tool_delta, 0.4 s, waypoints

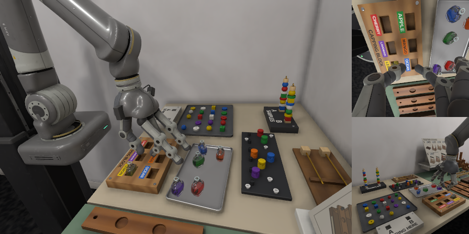R -117 296 439, 5 100 -3, 91 -6 -42, 21, tips 0 -23 176, 30 111 168, 0 21 178, -30 114 166. Base. Camera 391, -5 43 90, 99 11 0

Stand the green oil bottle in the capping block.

R576623512500497547501t500500500i500514489m500501500r500510492 B500500500
